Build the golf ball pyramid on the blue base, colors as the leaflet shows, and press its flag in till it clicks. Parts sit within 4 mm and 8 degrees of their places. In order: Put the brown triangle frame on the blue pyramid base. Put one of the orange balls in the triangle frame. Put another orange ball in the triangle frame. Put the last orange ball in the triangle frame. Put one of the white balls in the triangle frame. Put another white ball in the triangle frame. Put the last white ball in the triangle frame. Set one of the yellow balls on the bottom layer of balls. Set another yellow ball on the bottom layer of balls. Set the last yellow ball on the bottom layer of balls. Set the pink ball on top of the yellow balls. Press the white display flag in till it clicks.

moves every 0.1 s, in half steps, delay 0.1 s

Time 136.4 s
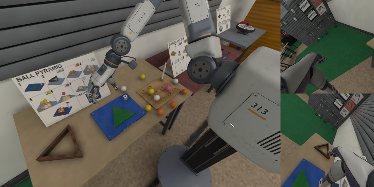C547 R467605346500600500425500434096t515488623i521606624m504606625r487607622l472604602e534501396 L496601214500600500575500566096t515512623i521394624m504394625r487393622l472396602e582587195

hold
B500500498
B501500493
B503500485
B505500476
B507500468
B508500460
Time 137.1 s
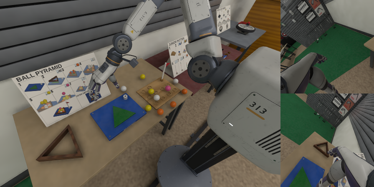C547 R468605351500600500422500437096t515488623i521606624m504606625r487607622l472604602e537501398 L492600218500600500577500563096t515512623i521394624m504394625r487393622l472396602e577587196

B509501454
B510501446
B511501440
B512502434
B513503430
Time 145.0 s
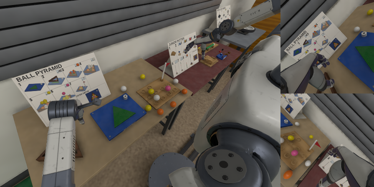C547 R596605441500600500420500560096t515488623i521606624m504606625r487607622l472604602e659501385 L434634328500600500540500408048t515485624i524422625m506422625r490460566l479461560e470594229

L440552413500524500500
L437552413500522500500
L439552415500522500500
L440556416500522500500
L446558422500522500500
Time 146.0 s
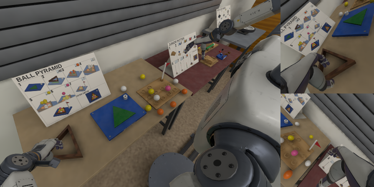C547 R596605441500600500420500560096t515488623i521606624m504606625r487607622l472604602e659501385 L413657298500600500511500401048t515485624i524422625m506422625r490460566l479461560e474596222

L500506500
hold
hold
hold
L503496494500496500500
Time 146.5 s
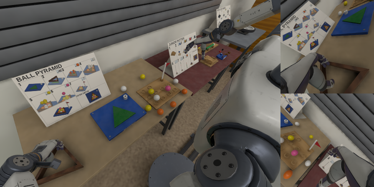C547 R596605441500600500420500560096t515488623i521606624m504606625r487607622l472604602e659501385 L413659298500600500511500401048t515485624i524422625m506422625r490460566l479461560e474597222

L505492485500494500500
L508486468500486500500
L511484456500480500500
L517482442500474500500
L520486437500472500500e525446430
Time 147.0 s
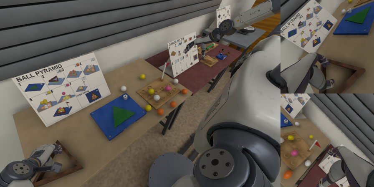C547 R596605441500600500420500560096t515488623i521606624m504606625r487607622l472604602e659501385 L415656291500600500521500402048t515485624i524422625m506422625r490460566l479461560e477594216

L517498443500474500500
L511514459501480499500
L506522480501488499500
L502522493
L500514500
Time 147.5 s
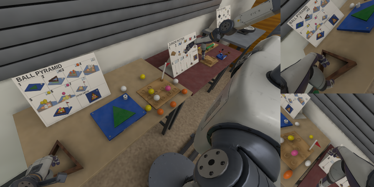C547 R596605440500600500420500560096t515488623i521606624m504606625r487607622l472604602e659501385 L418657281500600500538500407048t515485624i524422625m506422625r490460566l479461560e481585204

hold
hold
hold
L500492497
L502484493
L503484489500498500500
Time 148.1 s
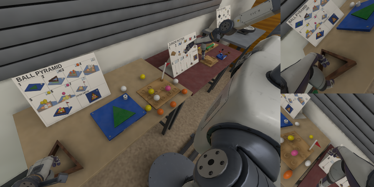C547 R596605441500600500420500560096t515488623i521606624m504606625r487607622l472604602e659501385 L418658281500600500537500407048t515485624i524422625m506422625r490460566l479461560e482585204

L503494486
L503506489500498500500
L500514494
L500512500
hold
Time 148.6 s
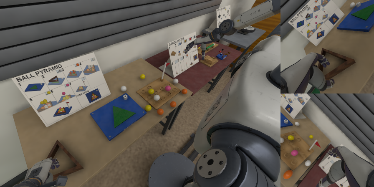C547 R597605440500600500420500560096t515488623i521606624m504606625r487607622l472604602e659501385 L419658278500600500539500408048t515485624i524422625m506422625r490460566l479461560e482584202

hold
hold
L500506500t500488500i500512500m500512500
L500514500t500492499i500503499m500503499l500500499
L500524500t500496500i500503500m500504500
L500530500t500497500i500505500m500505500
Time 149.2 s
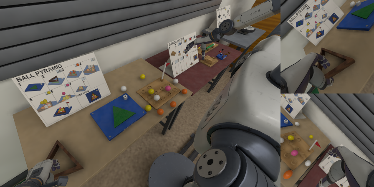C547 R596605441500600500420500560096t515488623i521606624m504606625r487607622l472604602e659501385 L419660279500600500539500408034t515478624i524429625m506429625r490460566l479461560e482585203

L500526500t500498500i500504500m500504500
L500518500t500497500i500505500m500505500
L499508499t500499500i500501500m500501500l500500501
L500504500t501491498i499505499m500505498r500500499l500500499
Lt500498500i500501500m500501500r499500500l500500501
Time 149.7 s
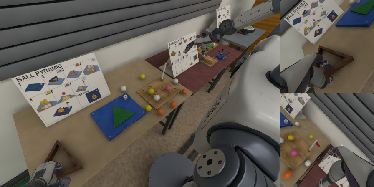C547 R596605441500600500420500560096t515488623i521606624m504606625r487607622l472604602e659501385 L419665279500600500539500408027t515475624i524432625m506432625r490460566l479461559e482588204

Lt500493499i500504499m500504499r500500499l500500499
Lt499504501i501498500m500498501r500500501l500500501
Lt501490501i498507499m498509497
Lt502487499i498510497m498511495
Lt502485498
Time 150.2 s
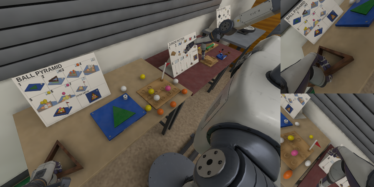C547 R596605441500600500420500560096t515488623i521606624m504606625r487607622l472604602e659501385 L419665279500600500539500408014t516468624i523438624m505439623r490460566l479461560e482588204

Lt503481494i499510496m500510495
Lt503478492i499510496m501510494
Lt502476491
Lt501475490
Lt501476490
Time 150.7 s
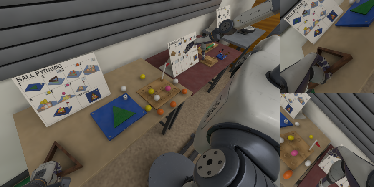C547 R596605441500600500420500560096t515488623i521606624m504606625r487607622l472604602e659501385 L419665279500600500539500408006t517463625i522441623m504442621r490460566l479461560e482588204

Li499511495
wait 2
L500488500
L500474500
L501450501
L510434510500498500500
L533436535500496500500
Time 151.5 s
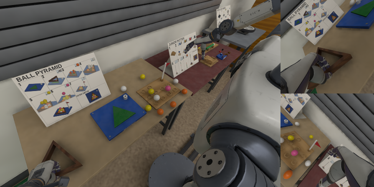C547 R596605441500600500420500560096t515488623i521606624m504606625r487607622l472604602e659501385 L419660279500600500539500408006t517462624i522441623m504442621r490460566l478461560e482585203

L559454563500494500500
L577474582500494500500
L582484587501494499500
L584492589501494499500
L582492587500494500500
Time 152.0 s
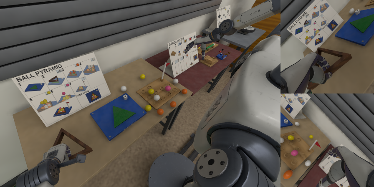C547 R596605441500600500420500560096t515488623i521606624m504606625r487607622l472604602e659501385 L432650293500600500543500410006t517462624i522440623m504442621r490460566l479461560e482582202

L584494589500494500500
L584494589500492500500
L582494587501492499500
L581494586501494499500e490560565
L582494587500494500500e489562576
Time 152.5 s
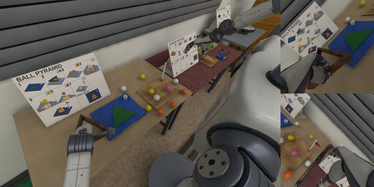C547 R596605441500600500420500560096t515488623i521606624m504606625r487607622l472604602e659501385 L452649315500600500548499412006t517462624i522440623m504442621r490460566l479461560e480595212

L584494589500494500500
L584494589500494500500
L584494586499494499500
L581496583500494500500
L578502580500494500500
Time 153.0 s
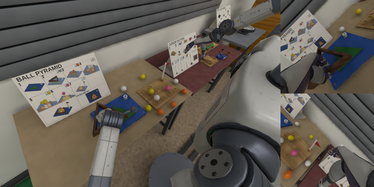C547 R596605441500600500420500560096t515488623i521606624m504606625r487607622l472604602e659501385 L474647338501600499553499415006t517462624i522440623m504442621r490460566l479461560e479614238

L564514568500494500500
L549520552
L527524529500498500500
L514522512
L501514501
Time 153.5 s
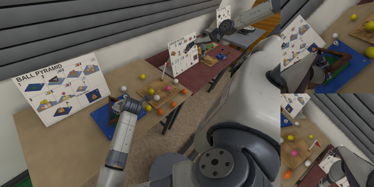C547 R596605441500600500420500560096t515488623i521606624m504606625r487607622l472604602e659501385 L486651351501600499556498417006t517462624i522440623m504442621r490460566l479461560e483621251

hold
hold
hold
L500504500500498500500
L500512500499498499500
L500520500499496496500
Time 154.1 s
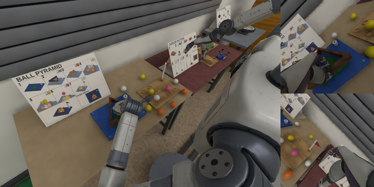C547 R596605441500600500420500560096t515488623i521606624m504606625r487607622l472604602e659501385 L486653351502600499556498417006t517462624i522440623m504442621r490460566l479461560e483622251

L500524500499496496500
L500522500499498496500
L500514500
L504506496
L507502490500498500500
